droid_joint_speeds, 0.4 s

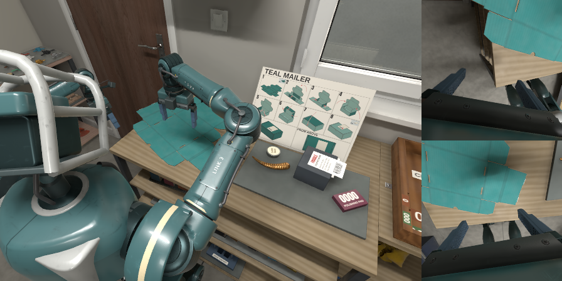R joints 112 12 -91 78 -69 98 -112, 463 -5 191, 0 0 -100, 0 -100 0, 110. L joints 86 68 -75 95 102 -95 4, 458 343 87, 1 -24 -97, -42 -88 22, 110. Torso joints 258. Base. Camera -87 -375 701, 66 30 -69, 39 -92 -2

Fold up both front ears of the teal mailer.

[0.00, 0.00, -0.01, 0.00, 0.00, -0.01, 0.00, 0.00, 0.36, -0.12, -0.31, -0.10, -0.22, -0.22, -0.04, 0.00, 0.002, 0.000, 0.000, 0.000]
